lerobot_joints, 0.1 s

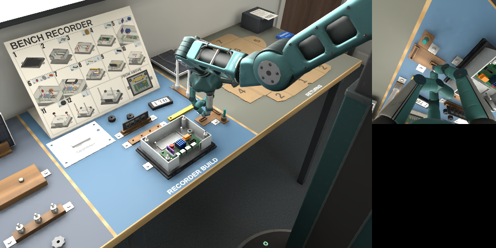R joints 88 33 50 -40 -86 -84, 27 -472 843, 0 0 -100, 100 1 0, 15, tips 0 29 109, 9 5 151, -7 4 154. Torso joints 773. Base. Camera 646 69 1486, -54 -54 -65, -71 70 1
{"j1.pos": 87.8, "j2.pos": 33.0, "j3.pos": 50.0, "j4.pos": -40.1, "j5.pos": -85.6, "j6.pos": -84.4, "grip.pos": 10, "thumb_x.pos": 0.0, "thumb_y.pos": 28.8, "thumb_z.pos": 108.6, "index_x.pos": 8.7, "index_y.pos": 5.0, "index_z.pos": 151.4, "middle_x.pos": -7.1, "middle_y.pos": 4.1, "middle_z.pos": 153.9, "t1.pos": 773.0, "forward.pos": 0.0, "left.pos": 0.0, "turn_left.pos": 0.0}

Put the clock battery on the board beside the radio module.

{"j1.pos": 86.5, "j2.pos": 30.1, "j3.pos": 60.4, "j4.pos": -40.0, "j5.pos": -91.6, "j6.pos": -87.7, "grip.pos": 0, "thumb_x.pos": 0.0, "thumb_y.pos": 28.8, "thumb_z.pos": 108.1, "index_x.pos": 4.1, "index_y.pos": 2.3, "index_z.pos": 149.0, "middle_x.pos": -2.4, "middle_y.pos": 1.5, "middle_z.pos": 151.2, "t1.pos": 773.0, "forward.pos": 0.0, "left.pos": 0.0, "turn_left.pos": 0.0}
